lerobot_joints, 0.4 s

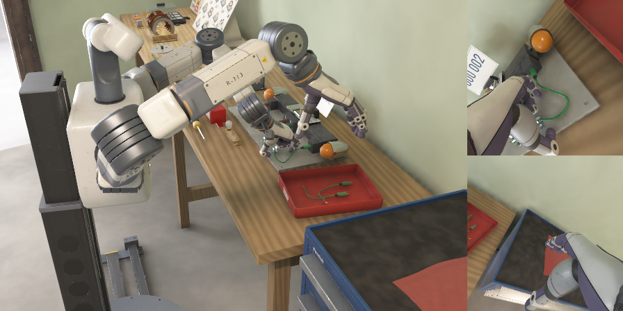R joints -7 129 33 85 119 -76 17, 503 -396 357, 0 0 -100, 100 0 0, 96, tips 15 -12 123, 21 106 124, 4 106 125, -13 107 122, -28 104 102. L joints 108 29 -113 112 62 -84 92, 541 121 0, -4 21 -98, -99 -16 0, 41, tips 15 -10 109, 15 -87 109, 7 -44 74, -10 -42 62, -22 -39 57. Torso joints 595. Base. Camera 168 -1274 839, 14 85 -50, 99 -17 -2
{"right_j1.pos": -7.1, "right_j2.pos": 128.6, "right_j3.pos": 32.9, "right_j4.pos": 85.5, "right_j5.pos": 118.9, "right_j6.pos": -75.9, "right_j7.pos": 16.6, "right_grip.pos": 100, "right_thumb_x.pos": 14.9, "right_thumb_y.pos": -12.0, "right_thumb_z.pos": 123.1, "right_index_x.pos": 21.1, "right_index_y.pos": 105.6, "right_index_z.pos": 124.2, "right_middle_x.pos": 3.9, "right_middle_y.pos": 106.3, "right_middle_z.pos": 125.3, "right_ring_x.pos": -12.6, "right_ring_y.pos": 106.7, "right_ring_z.pos": 121.6, "right_little_x.pos": -28.1, "right_little_y.pos": 104.4, "right_little_z.pos": 102.2, "left_j1.pos": 107.6, "left_j2.pos": 29.0, "left_j3.pos": -112.6, "left_j4.pos": 112.3, "left_j5.pos": 62.1, "left_j6.pos": -83.9, "left_j7.pos": 92.3, "left_grip.pos": 42, "left_thumb_x.pos": 15.5, "left_thumb_y.pos": -9.6, "left_thumb_z.pos": 108.9, "left_index_x.pos": 14.7, "left_index_y.pos": -86.5, "left_index_z.pos": 109.3, "left_middle_x.pos": 6.6, "left_middle_y.pos": -43.9, "left_middle_z.pos": 73.5, "left_ring_x.pos": -10.3, "left_ring_y.pos": -41.5, "left_ring_z.pos": 62.2, "left_little_x.pos": -21.7, "left_little_y.pos": -39.2, "left_little_z.pos": 56.9, "t1.pos": 594.9, "forward.pos": 0.0, "left.pos": 0.0, "turn_left.pos": 0.0}

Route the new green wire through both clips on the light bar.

{"right_j1.pos": -7.1, "right_j2.pos": 128.8, "right_j3.pos": 32.9, "right_j4.pos": 85.6, "right_j5.pos": 118.9, "right_j6.pos": -75.8, "right_j7.pos": 16.7, "right_grip.pos": 100, "right_thumb_x.pos": 14.9, "right_thumb_y.pos": -12.0, "right_thumb_z.pos": 123.1, "right_index_x.pos": 21.1, "right_index_y.pos": 105.6, "right_index_z.pos": 124.3, "right_middle_x.pos": 3.9, "right_middle_y.pos": 106.3, "right_middle_z.pos": 125.3, "right_ring_x.pos": -12.6, "right_ring_y.pos": 106.7, "right_ring_z.pos": 121.6, "right_little_x.pos": -28.1, "right_little_y.pos": 104.4, "right_little_z.pos": 102.2, "left_j1.pos": 113.8, "left_j2.pos": 35.4, "left_j3.pos": -110.6, "left_j4.pos": 116.8, "left_j5.pos": 66.4, "left_j6.pos": -83.6, "left_j7.pos": 84.8, "left_grip.pos": 37, "left_thumb_x.pos": 15.6, "left_thumb_y.pos": -12.0, "left_thumb_z.pos": 109.7, "left_index_x.pos": 15.3, "left_index_y.pos": -80.6, "left_index_z.pos": 110.7, "left_middle_x.pos": 6.6, "left_middle_y.pos": -43.9, "left_middle_z.pos": 73.9, "left_ring_x.pos": -10.3, "left_ring_y.pos": -41.4, "left_ring_z.pos": 65.0, "left_little_x.pos": -20.7, "left_little_y.pos": -39.2, "left_little_z.pos": 58.9, "t1.pos": 595.6, "forward.pos": 0.0, "left.pos": 0.1, "turn_left.pos": 0.0}
